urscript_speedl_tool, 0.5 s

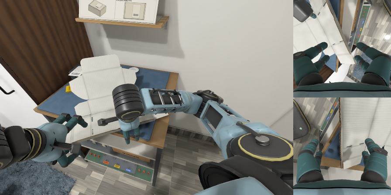R -72 414 286, -13 93 35, -32 -38 87, 110, tips 19 -64 131, 19 62 131, -19 63 131, -19 -63 131. L -217 352 193, 10 83 55, -15 56 -82, 65, tips 19 40 125, 19 -41 124, -19 -41 124, -19 41 125. Base. Head -33 43. Camera 506, 0 68 73, 100 0 0

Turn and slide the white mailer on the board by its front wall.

speedl(in_tool([-0.054, 0.082, 0.015, -0.01, 0.02, 0.00]), a=5) # right
rq_move(46) # right
set_thumb([0.000, 0.021, 0.000]) # right
set_index([0.000, -0.024, 0.000]) # right
set_middle([0.000, -0.024, 0.000]) # right
set_ring([0.000, 0.024, 0.000]) # right
speedl(in_tool([-0.063, -0.017, 0.054, 0.05, 0.32, -0.41]), a=5) # left
rq_move(106) # left
set_thumb([0.000, 0.000, 0.000]) # left
set_index([0.000, 0.000, 0.000]) # left
set_middle([0.000, 0.000, 0.000]) # left
set_ring([0.000, 0.000, 0.000]) # left
set_base([0.000, 0.000, 0.000])
set_head([0.00, 0.00])
